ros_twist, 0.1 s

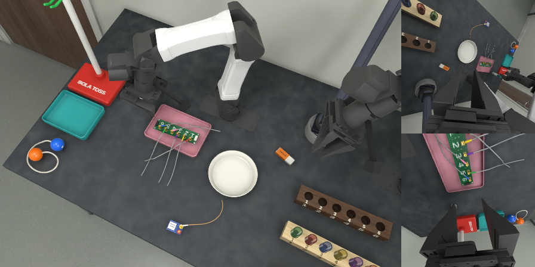R 205 -484 129, 5 -17 -98, 100 6 4, 56. L 227 -22 304, 31 -44 -84, 12 -86 50, 26. Camera 625 -123 1048, -39 -20 -90, -44 90 -1

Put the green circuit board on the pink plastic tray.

right_twist: {linear: {x: -0.008, y: 0.011, z: 0.002}, angular: {x: 0.04, y: 0.03, z: 0.00}}
right_gripper: {position: 0.056}
left_twist: {linear: {x: 0.000, y: 0.000, z: 0.000}, angular: {x: 0.00, y: 0.00, z: 0.00}}
left_gripper: {position: 0.026}
